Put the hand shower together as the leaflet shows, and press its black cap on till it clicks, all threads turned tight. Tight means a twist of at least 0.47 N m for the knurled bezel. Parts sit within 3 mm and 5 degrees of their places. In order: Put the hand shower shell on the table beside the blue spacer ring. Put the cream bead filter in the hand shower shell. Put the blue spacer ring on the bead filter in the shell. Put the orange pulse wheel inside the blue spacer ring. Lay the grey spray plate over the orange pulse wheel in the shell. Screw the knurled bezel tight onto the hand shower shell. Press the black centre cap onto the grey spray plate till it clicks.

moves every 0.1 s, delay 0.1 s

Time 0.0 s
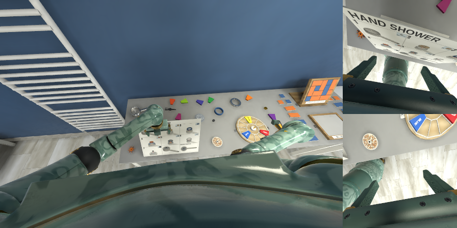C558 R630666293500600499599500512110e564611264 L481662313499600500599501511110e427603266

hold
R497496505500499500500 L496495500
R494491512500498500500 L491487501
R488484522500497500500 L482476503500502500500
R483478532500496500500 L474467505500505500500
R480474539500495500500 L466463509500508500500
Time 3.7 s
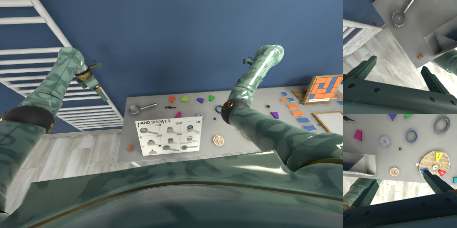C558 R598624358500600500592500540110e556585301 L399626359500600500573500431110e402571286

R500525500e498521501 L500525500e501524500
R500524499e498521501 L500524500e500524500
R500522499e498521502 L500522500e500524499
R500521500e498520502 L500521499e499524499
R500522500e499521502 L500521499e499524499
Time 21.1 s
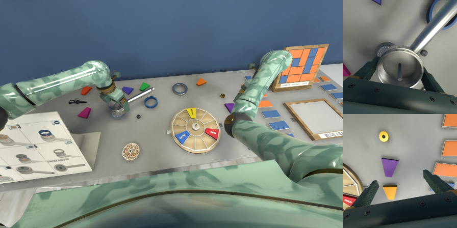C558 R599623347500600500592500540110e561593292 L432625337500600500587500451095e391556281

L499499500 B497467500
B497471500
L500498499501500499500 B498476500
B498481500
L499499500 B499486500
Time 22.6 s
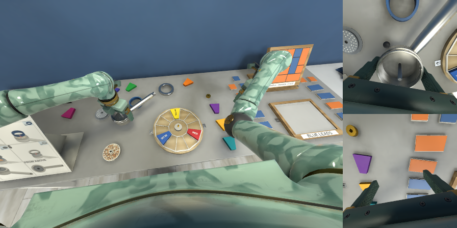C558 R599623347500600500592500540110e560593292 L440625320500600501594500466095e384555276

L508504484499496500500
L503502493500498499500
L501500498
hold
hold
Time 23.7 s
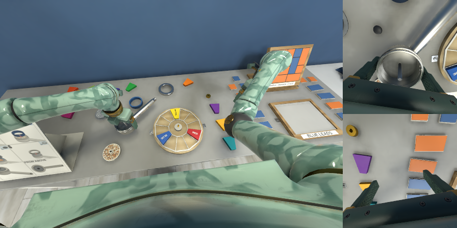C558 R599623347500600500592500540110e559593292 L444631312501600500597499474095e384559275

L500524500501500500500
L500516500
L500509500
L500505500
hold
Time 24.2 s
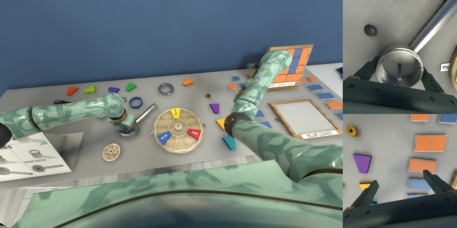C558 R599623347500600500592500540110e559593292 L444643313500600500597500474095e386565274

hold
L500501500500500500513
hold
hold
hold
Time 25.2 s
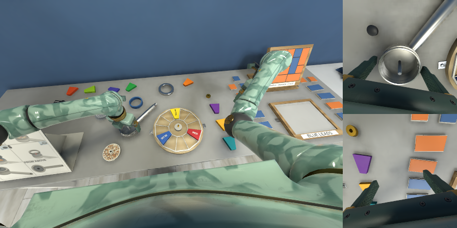C558 R599623347500600500592500540110e559593292 L444638313500600501597500474108e386563274

L493466485
L485477471499500500460
L479489459499500500460
L476498454499500501460
L476505453499500501463
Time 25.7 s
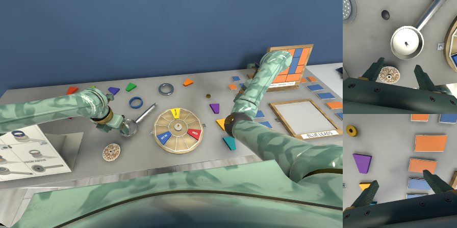C558 R599623347500600500592500540110e560593292 L436626298500600501597500474066e374554264

L477509455
L482517465
L488523477500500500500
L494521489
L498515496
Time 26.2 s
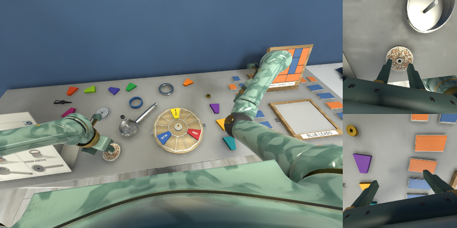C558 R599623347500600500592500540110e560593292 L428634283500600500597501474038e368556250

L500507499
L500502500
hold
hold
L501505500
L501510501
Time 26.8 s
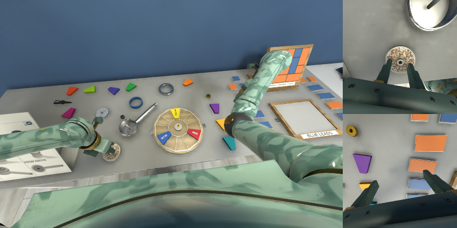C558 R599623347500600500592500540110e559593292 L428637283499600500597501474038e368557250

L501511501500500499500
L501509501
L500506500
L500503499
hold
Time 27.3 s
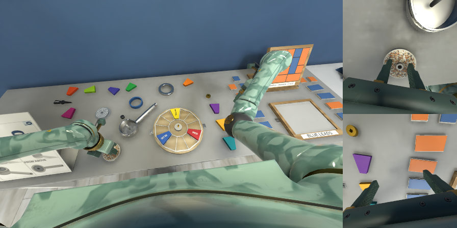C558 R599623347500600500592500540110e559593292 L428641283500600500597500474038e369559250

hold
L500500500500500500477
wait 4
L500500499500500500497
hold
hold
hold
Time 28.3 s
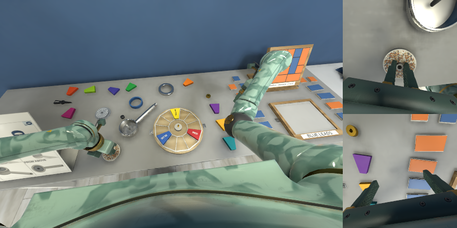C558 R599623347500600500592500540110e559593292 L428641283500600500597500474017e369559250

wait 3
L500492499
L500481499
L501469501
L503463505
L508466516
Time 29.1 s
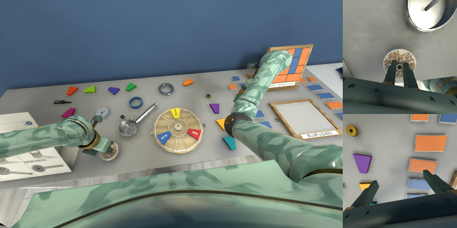C558 R599623347500600500592500540110e560593292 L428632283500600500597500474017e368556250

L514474528
L519486538
L521495543
L522499544
L522499544e526501537
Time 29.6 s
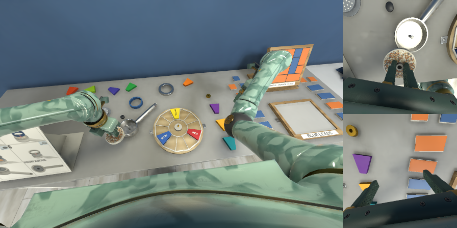C558 R599623347500600500592500540110e559593292 L438623302500600500597500475017e376554267

L519500538e524500531
L516501532
L510503520
L505504512
L502503504
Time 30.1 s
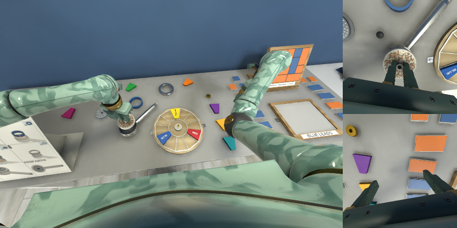C558 R599623347500600500592500540110e559593292 L445624316500600500597500474017e385555277

hold
hold
hold
L497500492
L495501486
L496506488
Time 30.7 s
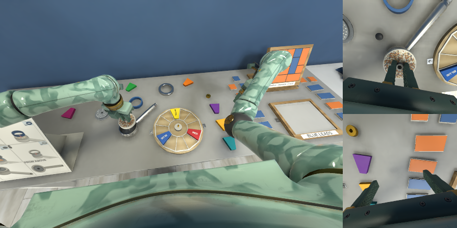C558 R599623347500600500592500540110e559593292 L445625316500600500597500474017e385555277

L499510494
L500511499
L500509500
hold
hold
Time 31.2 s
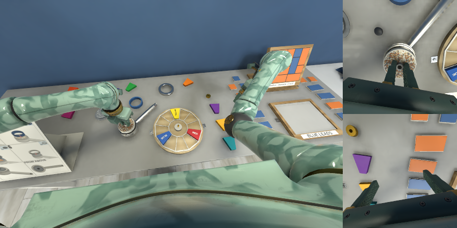C558 R599623347500600500592500540110e559593292 L444630313500600500597500474017e384558275

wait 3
L500499500
hold
hold
L500505500
L500511500
L500518499
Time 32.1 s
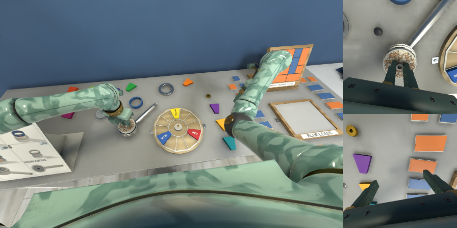C558 R599623347500600500592500540110e559593292 L444631313500600500597500475017e384558275

L501521499
L501517500
L500511500
L499505500
hold
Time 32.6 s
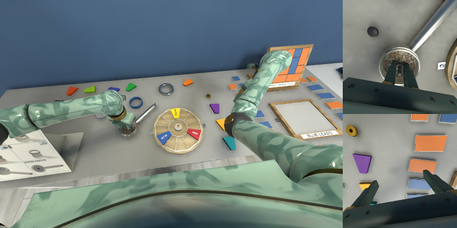C558 R599623347500600500592500540110e559593292 L444640313500600500597500474017e386563275

hold
hold
L500499499500500500513
hold
hold
hold
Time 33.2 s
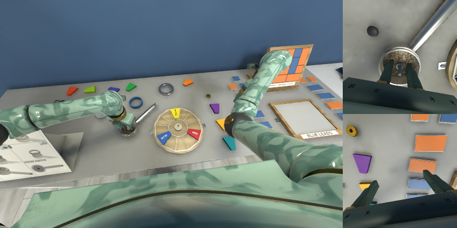C558 R599623347500600500592500540110e559593292 L444640313500600500597500474030e386563275

L500494500
L500484500
L501473504
L501465511
L501470523
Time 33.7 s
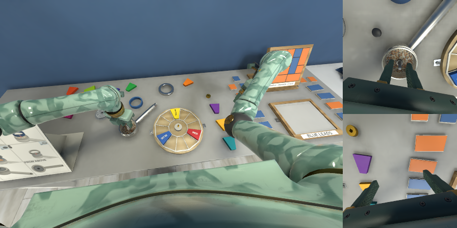C558 R599623347500600500592500540110e560593292 L444632314500600500597500474030e385560275

L501482539
L502493550500500500540
L502499556500500500540
L502504557500500500540
L502508556501500500529
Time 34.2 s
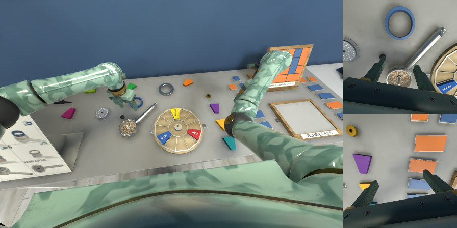C558 R599623347500600500592500540110e559593292 L445626337500600499597499475079e394556285

L501514549
L501521539
L501524525
L500520512
L499513504
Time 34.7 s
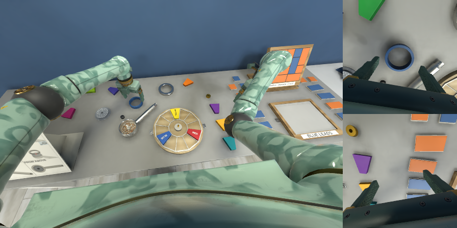C558 R599623347500600500592500540110e559593292 L446635357501600499597499474098e416562294

hold
hold
hold
L500508499
L500515498
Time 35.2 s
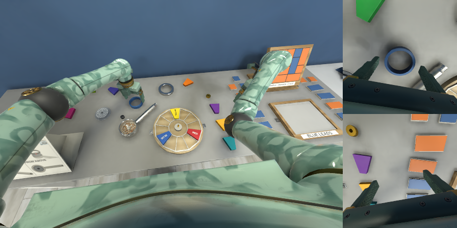C558 R599623347500600500592500540110e559593292 L445638358500600500597500474098e417563294

L501513498500500501500
L500506499
hold
hold
L500499500501500500481
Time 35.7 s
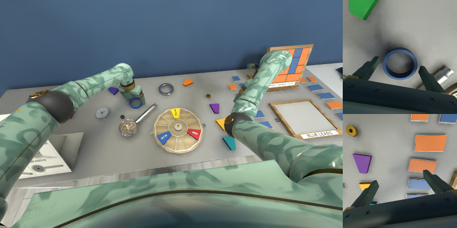C558 R599623347500600500592500540110e559593292 L446642357499600500597501474098e418565294

hold
L500500499500500500500
hold
L500499500500500500497
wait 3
L500490499
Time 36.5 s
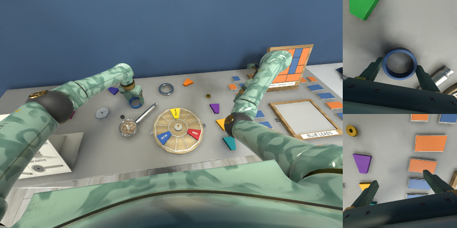C558 R599623347500600500592500540110e559593292 L446641357499600500597501474081e418565294

L500479498
L500467494
L500462488
L499466474
L498477459e460485485
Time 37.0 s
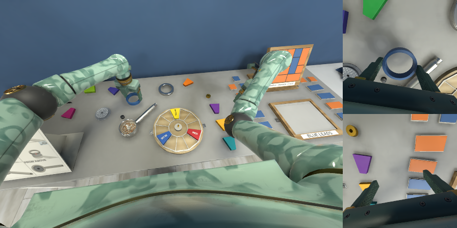C558 R599623347500600500592500540110e559593292 L446628354499600501597501475081e411560293

L498489449
L498496445
L498499443
L498501444
L498502450
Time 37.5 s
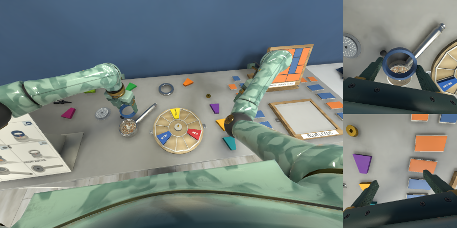C558 R599623347500600500592500540110e559593292 L444623328499600502597501475081e391555283

L498504459
L499506473
L500507485
L500505493
L500502498499500500500
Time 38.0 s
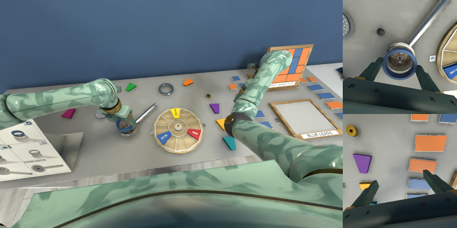C558 R599623347500600500592500540110e559593292 L444626313500600501597501475081e383556275

hold
hold
L501507500506500498500
L501513501510500497500
L500513499508500498500
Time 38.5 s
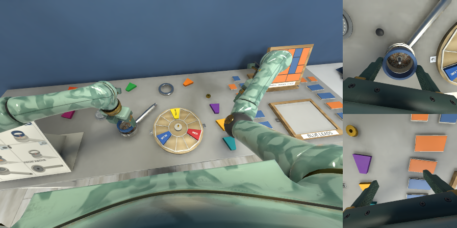C558 R599623347500600500592500540110e559593292 L444628313501600505597500475081e383556274

L500507499
L500504498
L500503497
L500504497498500500500
L500505499496500501500
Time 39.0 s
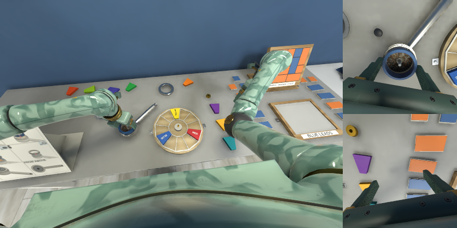C558 R599623347500600500592500540110e559593292 L444632312502600509597500475081e382560272

L501506500494501502500
L500506501494500502500
L500505501495500501500
hold
hold
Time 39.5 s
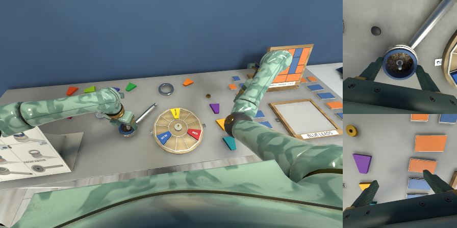C558 R599623347500600500592500540110e559593292 L444635313500600500597500474081e385561275

hold
L501500500500500500509
hold
L500500500
hold
L500494500
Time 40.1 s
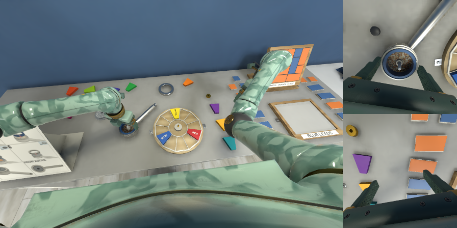C558 R599623347500600500592500540110e559593292 L444635313500600500597500474090e385561275

L500484499
L500472499500499500500
L499463499
L499457500500498500478
L498455501500497500500
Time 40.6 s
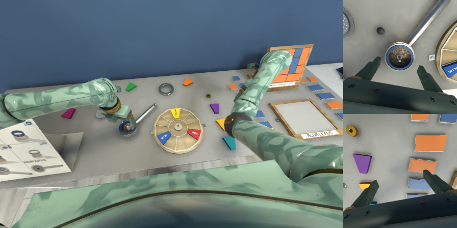C558 R599623347500600500592500540110e559593292 L444620313500600501597500476072e382552276

L498454501
L497453501499498501500
L496452501499497501500
L495453502499497500500
L493453503500498500500
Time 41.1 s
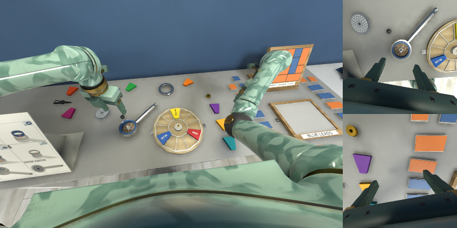C558 R599623347500600500592500540110e559593292 L442595314500600500598500481068e380537276

L490453504500498500500
L486454507500497500500
L480455510499497500500
L472464514499497500500
L462477518500497500500
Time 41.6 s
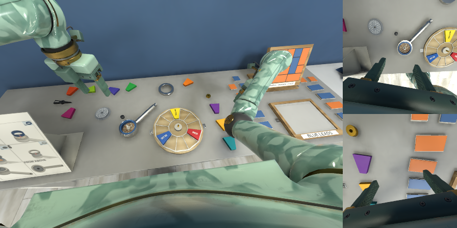C558 R599623347500600500592500540110e559593292 L433573319500600500599500485068e378525272

L458489520
L461496519500498500500
L470499515
L480500510500499501500
L489501505
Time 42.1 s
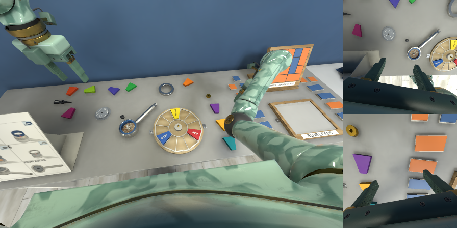C558 R599623347500600500592500540110e559593292 L416570327500600500599499488068e375525268

hold
hold
hold
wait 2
L500499500 B502505506
B506514516
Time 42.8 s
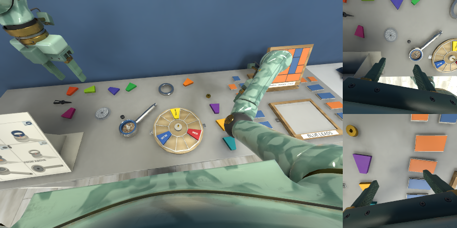C558 R599623347500600500592500540110e559593292 L415570328500600500599500488068e375525268

B510526528
L495502500500499499500 B513537538
B515546548
B517553556
B519559563
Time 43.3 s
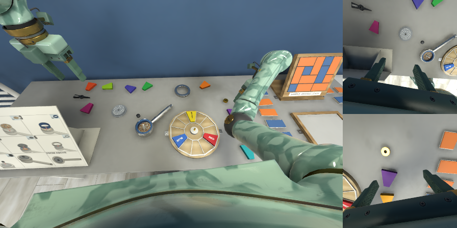C558 R599623347500600500592500540110e555593294 L414570328500600500599500489068e371525266

B521564567
B521566569
B521566569
B520563566
B519559562
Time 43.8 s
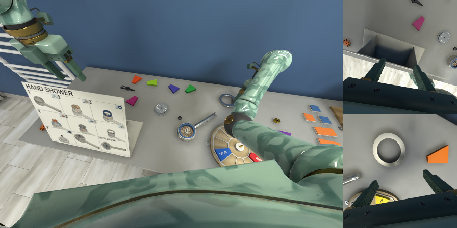C558 R599623347500600500592500540110e560593292 L415570328500600500599500489068e376525267

B517553556
B515545547
B513536538
B509525527
B505515516
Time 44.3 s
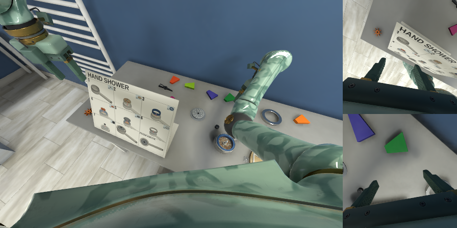C558 R600622347501600500592499540110e559593293 L415570328501600500599499489068e375525267

hold
hold
hold
hold
hold
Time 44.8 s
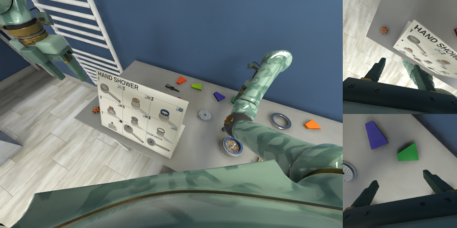C558 R599623347500600500592500540110e559593292 L414570328500600500599500489068e375525268

hold
hold
hold
hold
hold
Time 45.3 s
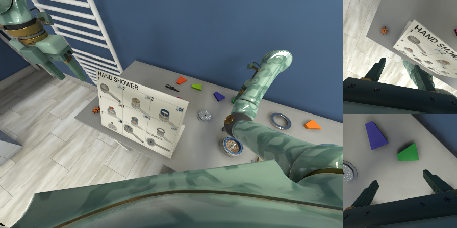C558 R599623347500600500592500540110e559593292 L414570328500600500599500489068e375525268

L491499505
L482500511500499500500
L470505518500498500500
L463512523500498500500
L462525523500497500500
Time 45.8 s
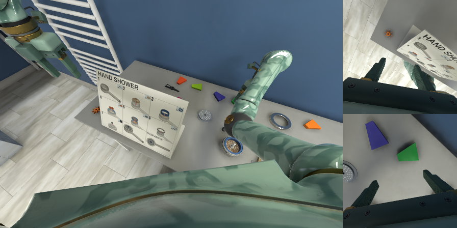C558 R599623347500600500592500540110e559593292 L406571334500600500600500491068e375527268

L467536520
L475545515501497501500
L481550512
L486553509501497501500
L489555506501497500500
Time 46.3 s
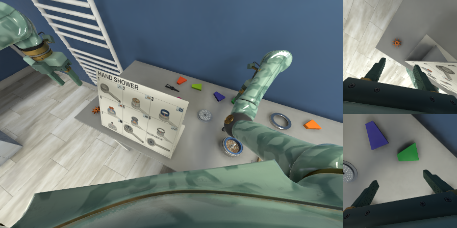C558 R599623347500600500592500540110e559593292 L391595343500600499600500496068e377540272

L492556505501497500500
L494555504501498500500
L496555503501498501500
L498554502501497501500
L499549501
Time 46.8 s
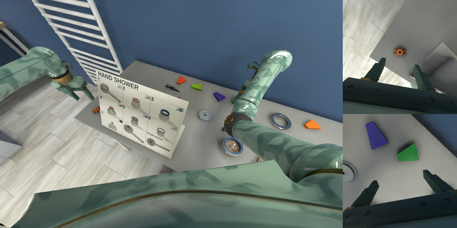C558 R599623347500600500592500540110e559593292 L388621345500600499600500500068e380550274

L500540500501498500500
L500528500
L500518500
L501509500
hold
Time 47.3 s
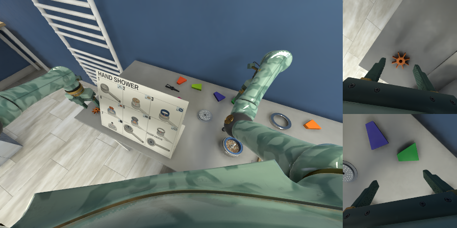C558 R599623347500600500592500540110e559593292 L388637345500600500600500502068e385559276

hold
hold
L500505499500507500500
L501511499500515500500
L501513499500519500500
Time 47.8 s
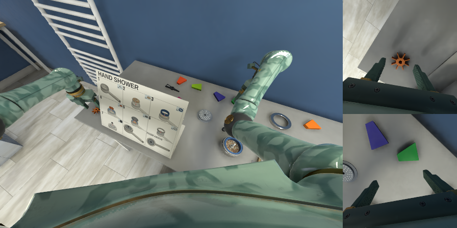C558 R599623347500600500592500540110e559593292 L388640345500600500600500492068e386561276

L500511500500517500500
L501508500500511500500
L501504500
hold
hold
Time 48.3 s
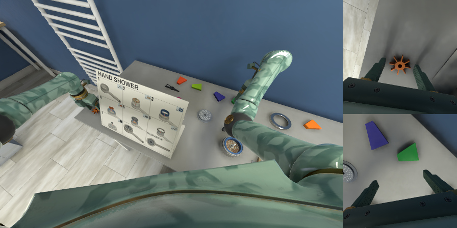C558 R599623347500600500592500540110e559593292 L388644345500600500597500476068e388563277

L500499499500500500481
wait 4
L500500500500500500497
hold
hold
L500489499
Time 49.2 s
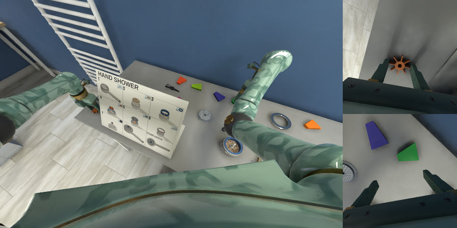C558 R599623347500600500592500540110e559593292 L388644345500600500597500476051e388563277

L500478499e490486497
L500466500
L500459499
L501454499
L502453498
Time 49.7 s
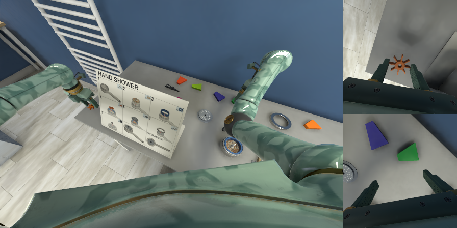C558 R599623347500600500592500540110e559593292 L388629345500600500597500476051e382554274

L503453498
L503453498
L504452497
L506452496
L507452495
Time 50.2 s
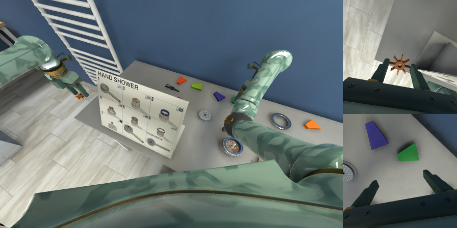C558 R599623347500600500592500540110e559593292 L390604344500600500597500476051e378544272

L509453494
L512452493
L516452491
L521455488
L526460485
